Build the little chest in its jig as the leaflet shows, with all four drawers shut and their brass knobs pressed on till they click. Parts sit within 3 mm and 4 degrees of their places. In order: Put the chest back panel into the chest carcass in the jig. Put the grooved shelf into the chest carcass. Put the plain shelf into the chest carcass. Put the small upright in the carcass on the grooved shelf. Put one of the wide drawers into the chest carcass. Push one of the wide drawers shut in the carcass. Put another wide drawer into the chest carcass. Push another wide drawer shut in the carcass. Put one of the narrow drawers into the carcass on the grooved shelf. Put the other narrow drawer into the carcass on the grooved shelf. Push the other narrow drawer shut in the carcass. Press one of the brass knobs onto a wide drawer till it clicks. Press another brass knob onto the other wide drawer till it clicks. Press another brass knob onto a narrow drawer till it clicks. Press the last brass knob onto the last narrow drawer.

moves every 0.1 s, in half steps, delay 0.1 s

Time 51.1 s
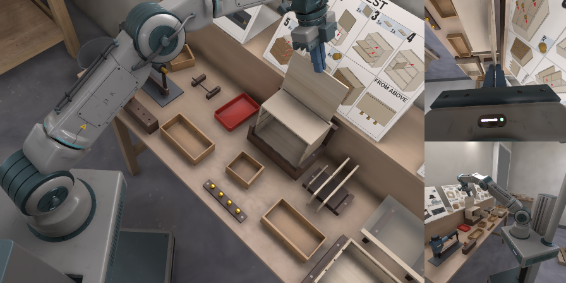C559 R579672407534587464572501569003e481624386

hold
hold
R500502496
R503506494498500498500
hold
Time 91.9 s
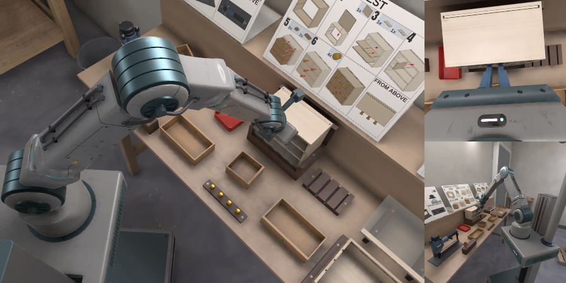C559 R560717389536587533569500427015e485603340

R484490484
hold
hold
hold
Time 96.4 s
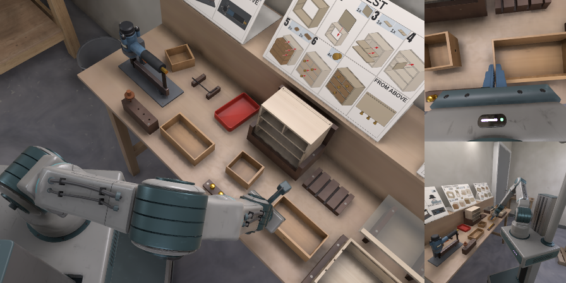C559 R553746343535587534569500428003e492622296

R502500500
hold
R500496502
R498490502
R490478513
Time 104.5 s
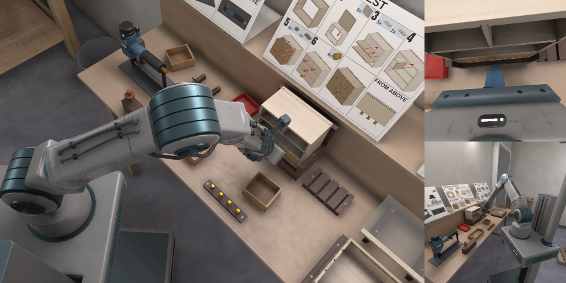C559 R557738386538585536569500427000e497617332

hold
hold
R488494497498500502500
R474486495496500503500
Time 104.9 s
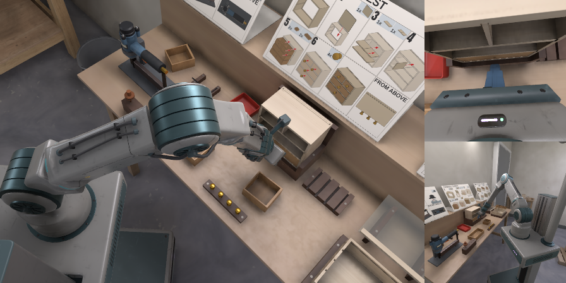C559 R557738387538585536569500428000e497616332

R444478495491500509500
R418474498486500512500
R401478506484500516500
R400486512486500516514
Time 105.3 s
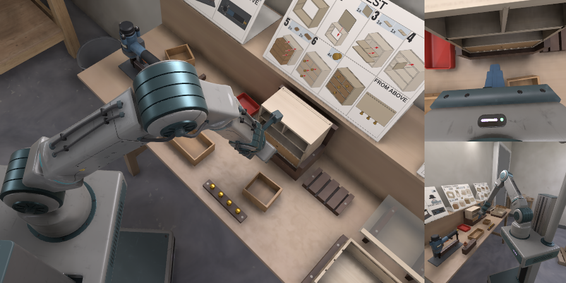C559 R545734386532590530569500428000e487605342

R422496511488500513500
R447500508491500509519
R461502507493500507500
R458506511493500507500
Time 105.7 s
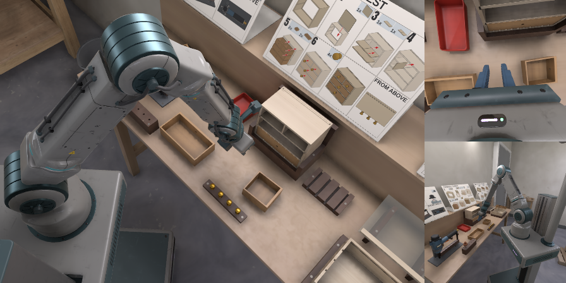C559 R531733388525594524569500428026e480601351

R438516517489500511500e472496551
R421524521486500512500e464500568
R425530521486500514500e467506573
R442532515486500512500e478514566
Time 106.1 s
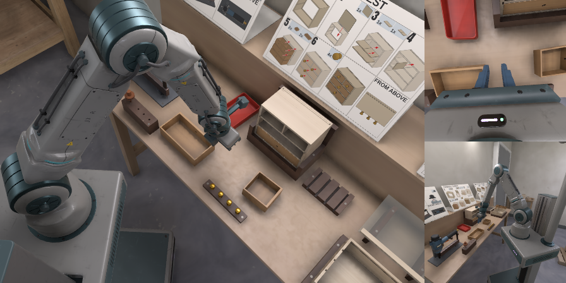C559 R520735391519597518569500427026e474600361

R469528508491500509500e493516543
R485520504
R494510501
hold
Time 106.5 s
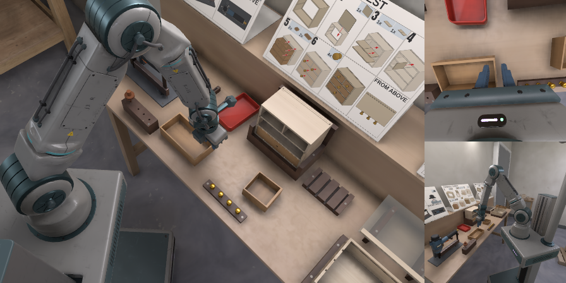C559 R512741393513599512569500427026e472603370

hold
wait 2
R502516500
R502530502498498502500
R500538502
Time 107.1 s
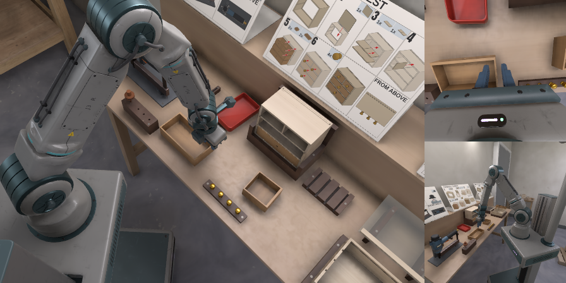C559 R511742393513599512569500427026e473604370

R500534502500500500494
R500530498
R500526498
R500516500
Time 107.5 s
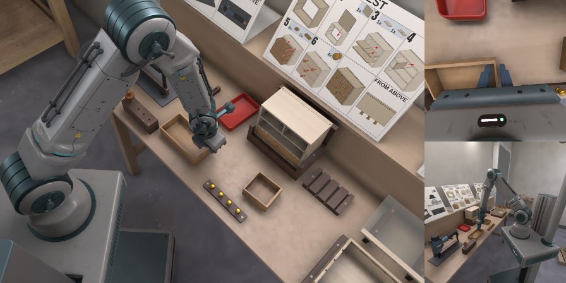C559 R511749393512599511569500428020e478609372

hold
hold
hold
hold
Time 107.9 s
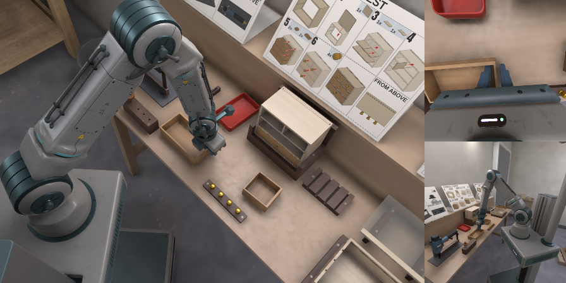C559 R511751393512599511569500428020e480611372

hold
R500500500500500500480
hold
hold
hold
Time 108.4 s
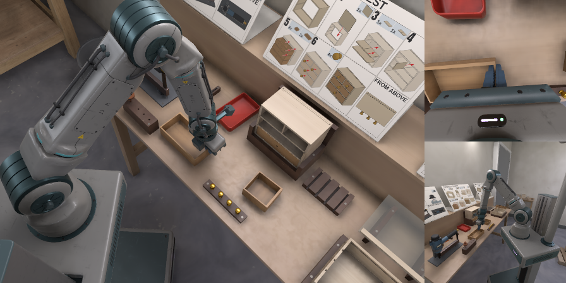C559 R511751393512599511569500428003e480611372

R500488500
R500470500
R500466500
R498480500
R500494500
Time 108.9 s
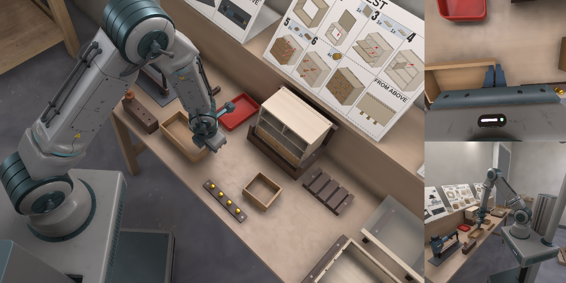C559 R512747393512599511569500428003e476607371

hold
hold
R500492500500480500500
R502484500500458500500
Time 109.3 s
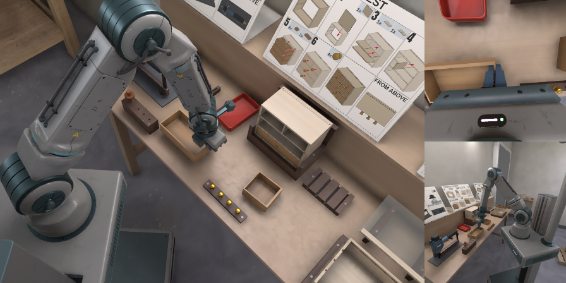C559 R512746393512599511569500428003e476607371

R506474499500436500500
R508466497502422500500
R513464495502414502500e520486436
R517464494500412502500e522492438
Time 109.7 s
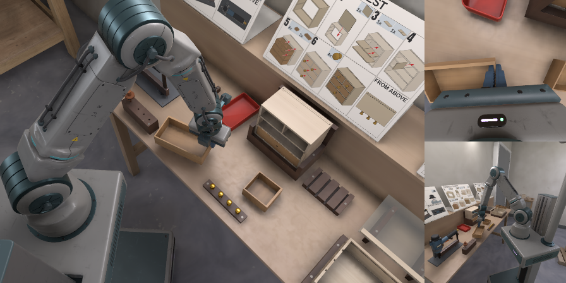C559 R513741393506599516595500468003e478603361

R519466494500412500500
R521468494500412500500
R521472494502412500500
R523476495500412502500
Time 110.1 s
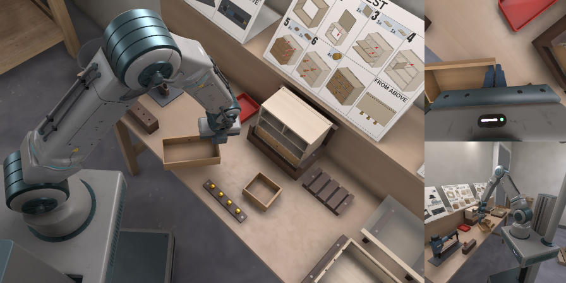C559 R517734392495599516596500529003e482603351

R525478495500412502500
R529480497500412500500e527518473
R529484497500412500500e529522475
R529486497500414500500
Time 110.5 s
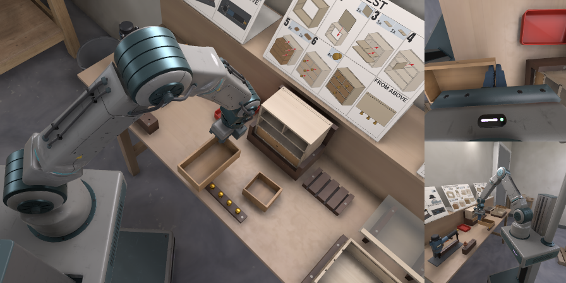C559 R522730391486599510560501580003e488607345

R528490499500412500500
R528492499500412500500
R530494502500412500500
R530496504500412500500e524528499
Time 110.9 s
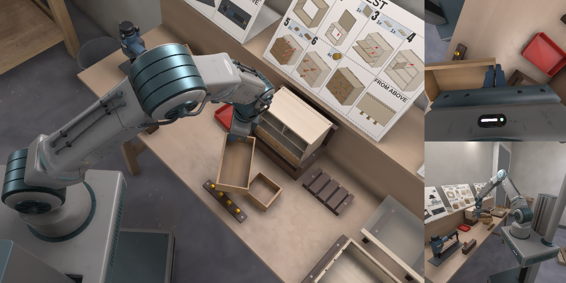C559 R528728391483599500503501600003e492612344

R528498505500412500500e522528499
R525502507500416500500e520526502
R519502506500430500500e514518504
R511502505500448498500e508512503
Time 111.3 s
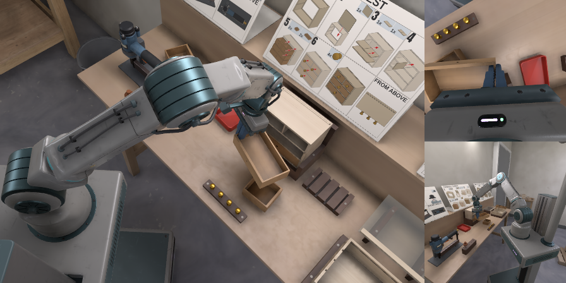C559 R533727391485598491451500587003e496616344

R506500503500472498500
R502500500500488500500
R500500500
hold
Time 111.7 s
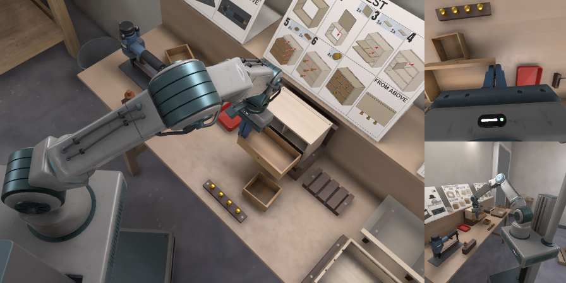C559 R535728392487598488431500572003e497618344

hold
hold
R502498502498500498500
R505498507
R503498506500500498500
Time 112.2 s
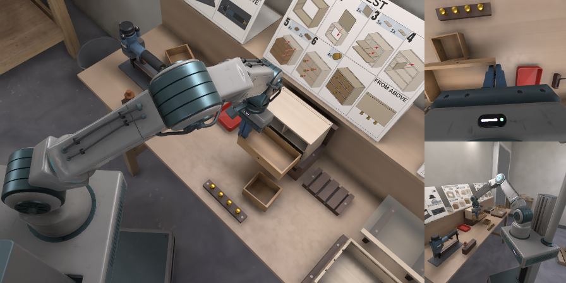C559 R535728392488598488431501572003e497618345

R502500502
hold
hold
hold
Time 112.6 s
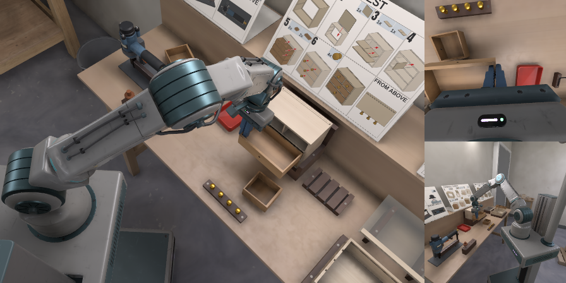C559 R535728393488599488431501572003e497618345

R500500502
R502500504
R503500504
R505500505
R507500505
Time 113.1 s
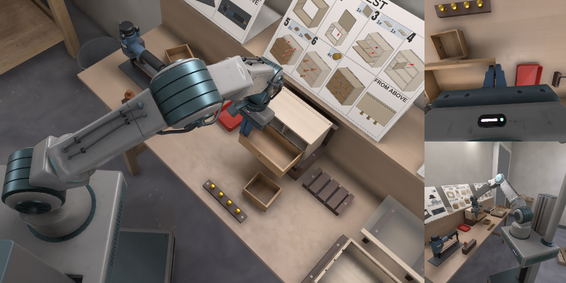C559 R536728394488599488431501572003e497619346

R507498507
R505498505
hold
R500500500
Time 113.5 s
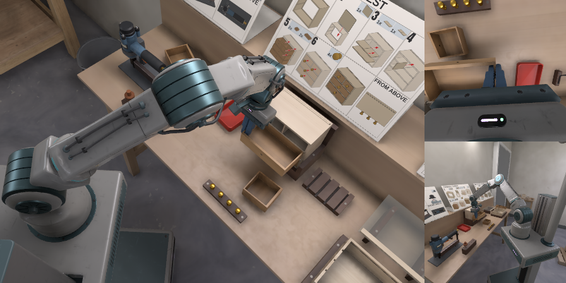C559 R537728395488599488431501572003e498620346

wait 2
R507500509
R516500516
R523500523
R525500523
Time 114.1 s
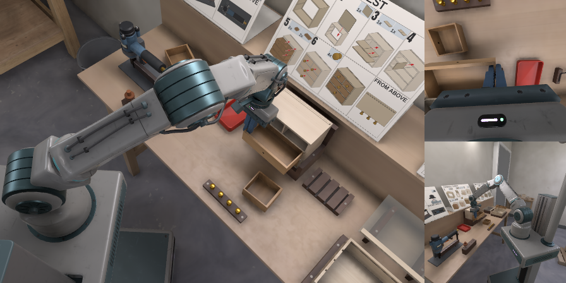C559 R540728397488599488431501572003e499622348

R521500523
R518500518
R511500511500500500500
hold
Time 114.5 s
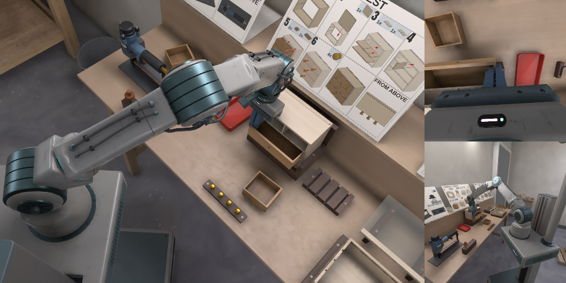C559 R544728401488599488431501572003e501626351

R500500500
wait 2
R500500500500500500510
R500500500500500500509
hold
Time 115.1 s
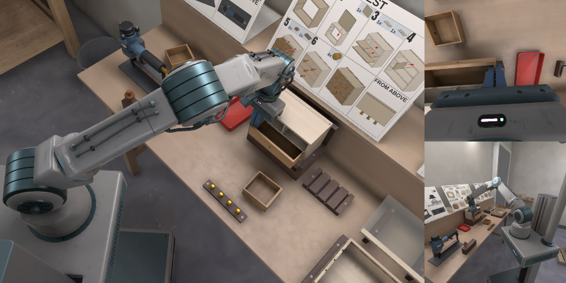C559 R544728401488599488431500572013e501626351

hold
R500488500
R500470500
R500462500
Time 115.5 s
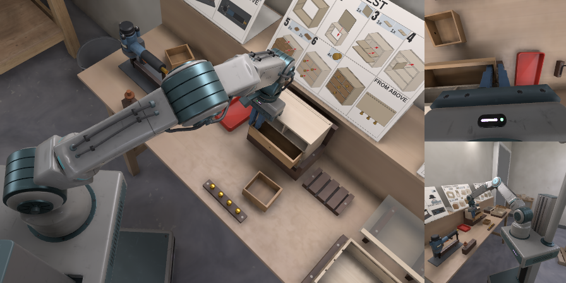C559 R544727401488599488431500572012e500625351

R500468500
R500482500
R498492498502500500500
R497496492507500495500
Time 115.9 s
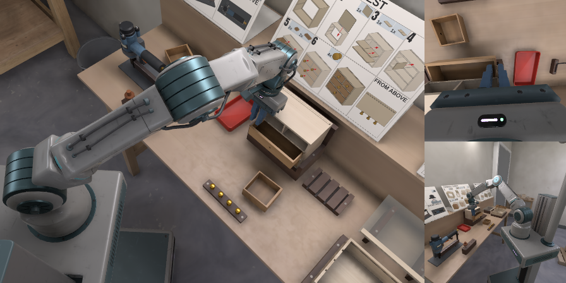C559 R544721401488599488431500572012e499622350

R492494481514500488500e485462460
R493494461521500476500e470442434
R497496437530500467500
R502502432534500466500
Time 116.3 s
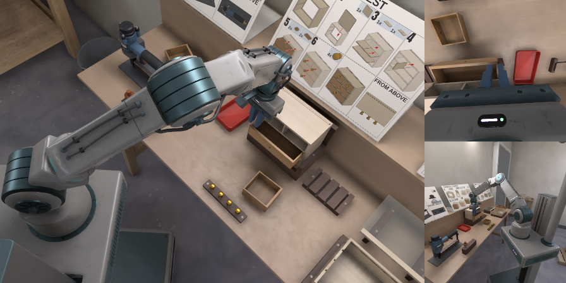C559 R543720396500600499431501572012e493612339

R507506442530500471500
R515514458525500475488
R525522461525500473500
R529526463528500471500
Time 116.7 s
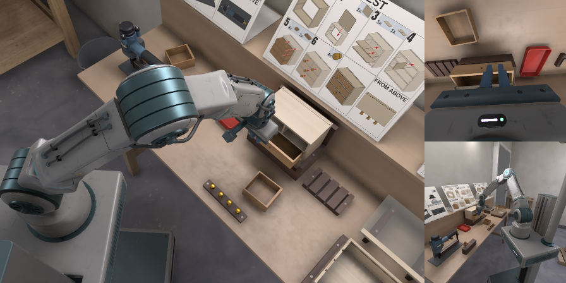C559 R544722385520596519431500572000e487605328

R529526473527500473500
R525524489523500479500
R518518498514500486500
R510508501507500491500
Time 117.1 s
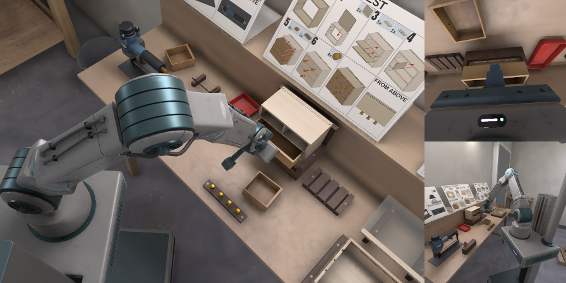C559 R549727380535588534431500572000e488606327

hold
R505500505
R513500512
R520500520
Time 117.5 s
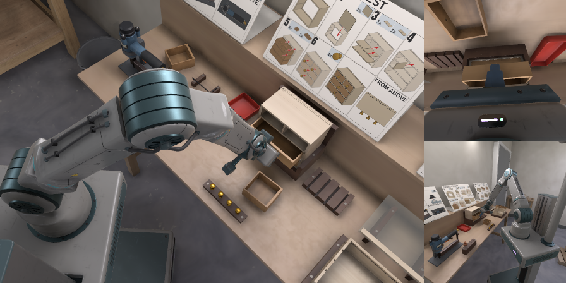C559 R551728381538585536431500572000e489607329

R527500527
R531500530
R531500530
R527500527
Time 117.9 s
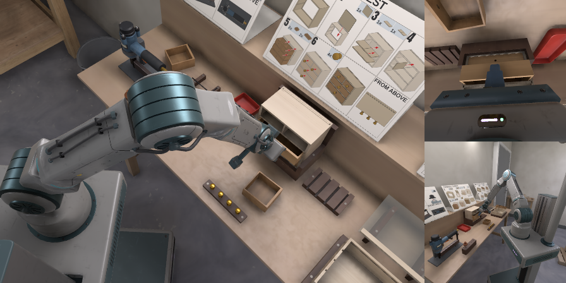C559 R556728385538585536431500572000e491609330

R522500521
R513500512
R505500505
R502498502
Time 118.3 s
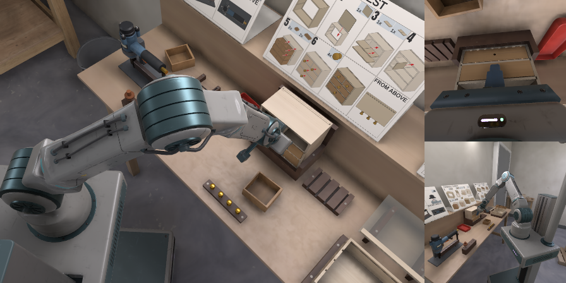C559 R560729390538585536431500572000e494612332

hold
hold
R489492489
R478484479
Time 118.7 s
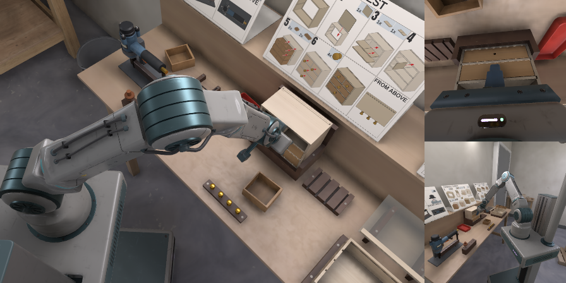C559 R560728389538585536431500572000e493612331

R480486480
hold
R498502500
hold
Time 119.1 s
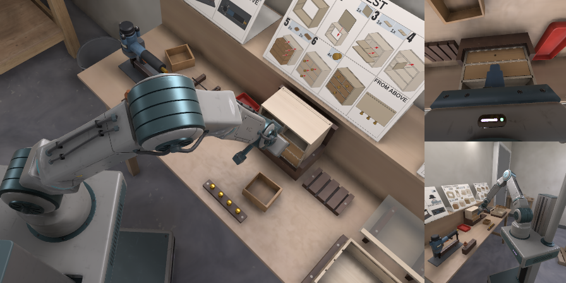C559 R557726387538585536431500572000e491609330

hold
hold
R497496494494492499500
R490492483484482496500
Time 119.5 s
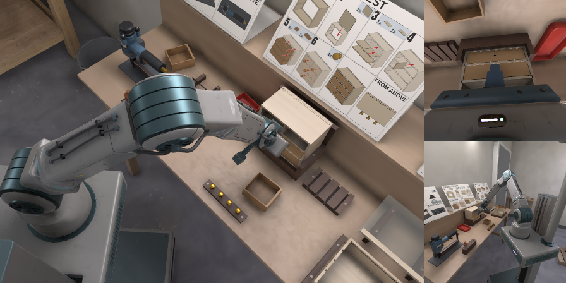C559 R557726387538585536430501571000e491609329

R488488464467466490500
R485488454454452484500
R490494446446442483500
R493502441441442485500e489488509
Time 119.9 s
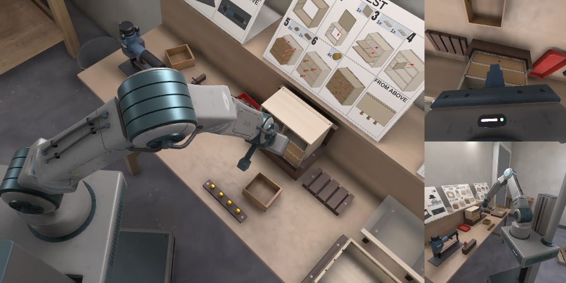C559 R554724378537590522413525543000e487605330

R499508443445446489500e497498506
R500510454454454495519e503502508
R502510468470470498500
R500506482482484500540
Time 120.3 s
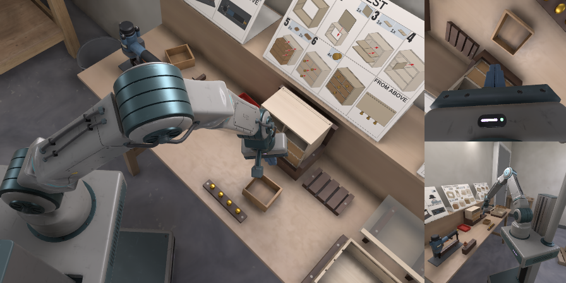C559 R554726368537593505407537503019e487605331

R499504492490492501529
R500502496494494499538
R500502496496496500500
R500502496496496500527
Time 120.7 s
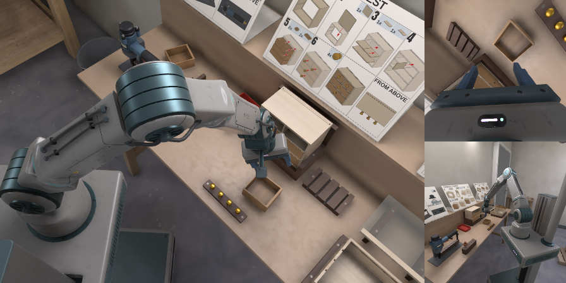C559 R554726367537593502407537497078e487605331

R500502496496496500500
R501502494494494499500
R500508484484484500500
R501516474471472503500
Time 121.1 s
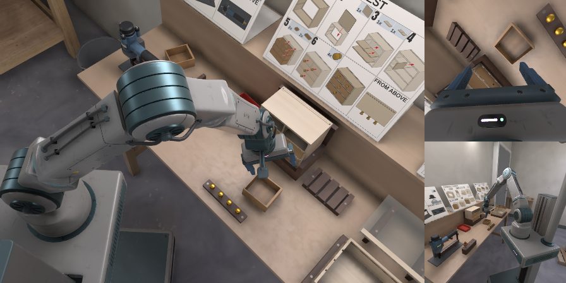C559 R554727366537593499407536492104e487605332

R505530462457458505500
R507540457449446508500
R507550457444440511500
R507550463446442514500e535546524
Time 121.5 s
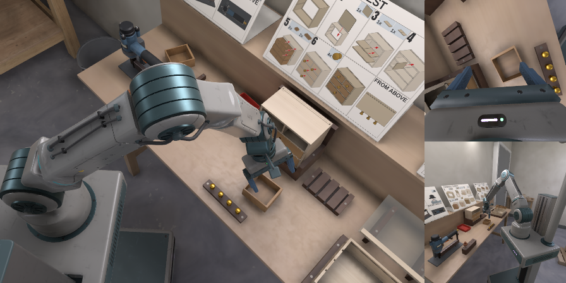C559 R555735357535591480417520448104e493611336

R505542472454454511500e529540526
R504530484467468506500e519528524
R501516494482482502500
R500506498
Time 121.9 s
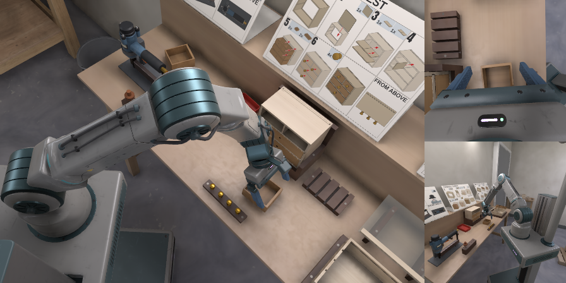C559 R556741353536587467432501426104e497617339

hold
R500500500
hold
hold
R500514500
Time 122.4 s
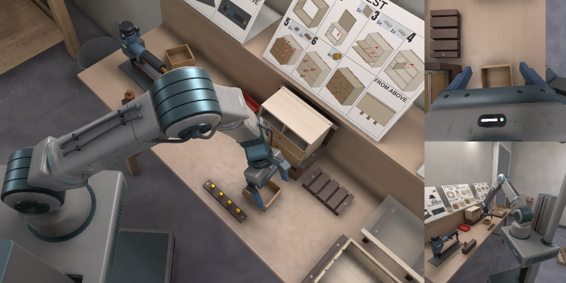C559 R556742353537587467433500426104e498618340

R498528500500498500500
R498538502
R500534500500500500492
R500530500
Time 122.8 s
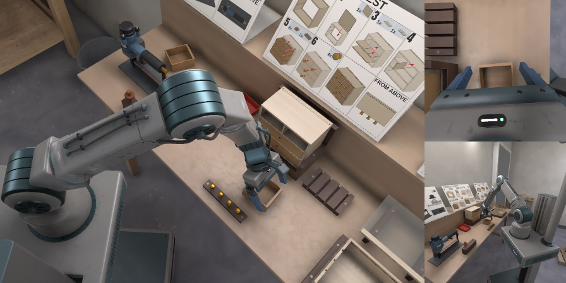C559 R556748353537587467434500425099e500622342

R500526500
R500516500
hold
hold
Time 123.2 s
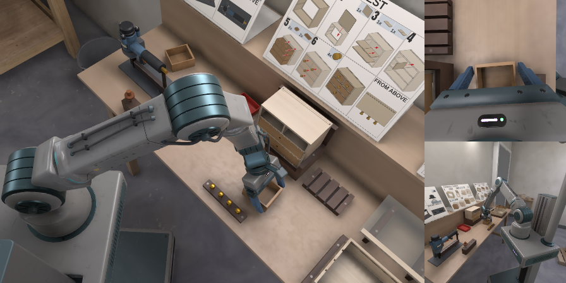C559 R556751353537587467433500425096e502625343

hold
hold
hold
R500500500500500500474
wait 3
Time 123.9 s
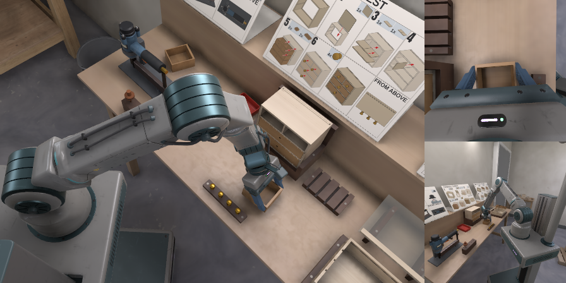C559 R556751353537587467433500425079e502625343

R500488500
R500470500e489480489
R498466500e487478488
R498480500e493488493
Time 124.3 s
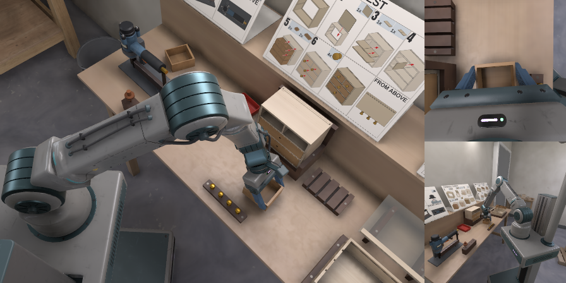C559 R556748353537587467434500425079e501623342

hold
hold
hold
R496484500500514500500
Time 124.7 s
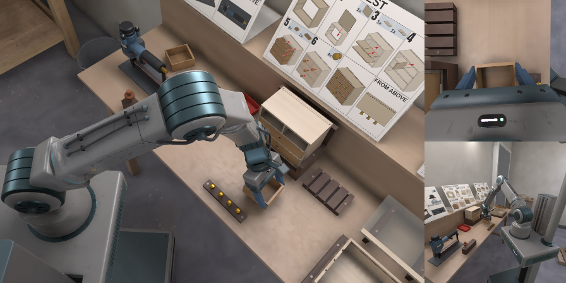C559 R556746353537587467433500425079e500621342

R492466501500532500500
R478442512500554500500
R465428522500570500500
R454420535500580500500e482480518
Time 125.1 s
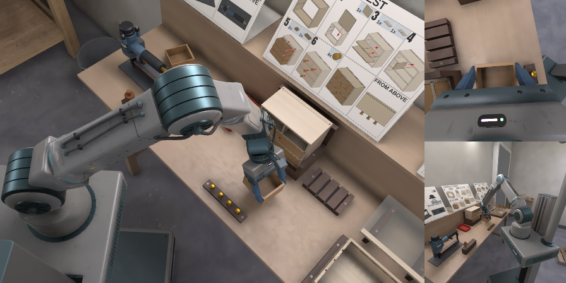C559 R552736355525587457413500451079e497617344

R450422544500584500500e485486520
R449430554500586500500e491496525
R452438565502586500500
R457448571502586502500
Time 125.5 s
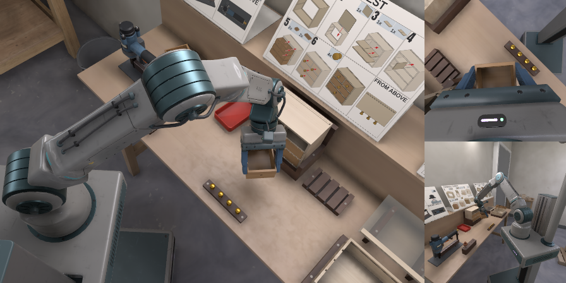C559 R544723364501587450400501501079e494615347

R467458573500586502500
R481474572500582502500
R492486566500572500500
R500494546500552500500
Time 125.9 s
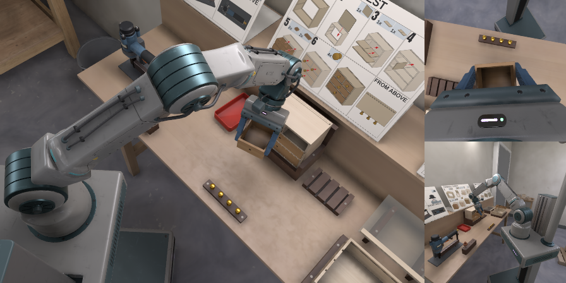C559 R539716380471587460420501560079e497621355

R503500527500532500500e516522504
R503502512500516500500
R502502504
hold
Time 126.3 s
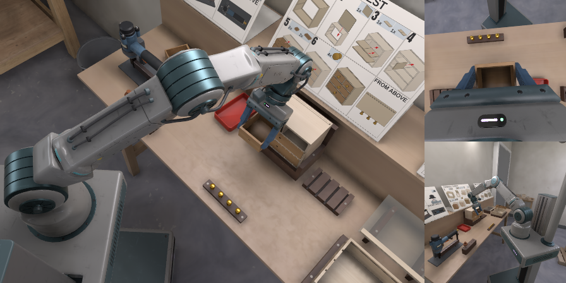C559 R539716383465587465430502572079e499624356

R500498500
hold
hold
R500500500
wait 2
R500500502502502500500
R502498504
